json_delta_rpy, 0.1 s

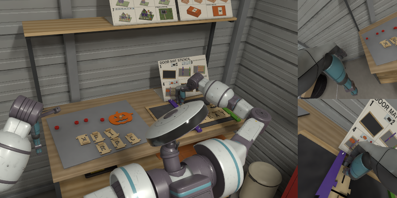R 833 -497 43, -1 -1 -100, 100 -1 -1, 6, tips 22 43 153, 30 70 154, 5 70 154. L 455 476 303, 0 1 -100, -97 -26 0, 119, tips 21 14 152, 30 -130 154, 6 -130 154. Base. Camera -449 439 1021, 75 -40 -53, -44 -90 6

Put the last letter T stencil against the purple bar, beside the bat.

{"right": {"grip": 0.00, "thumb": {"thumb_x": -1.9, "thumb_y": -4.3, "thumb_z": 1.6}, "index": {"index_x": 0.5, "index_y": 2.8, "index_z": 1.2}, "middle": {"middle_x": 0.4, "middle_y": 1.6, "middle_z": 0.4}}}
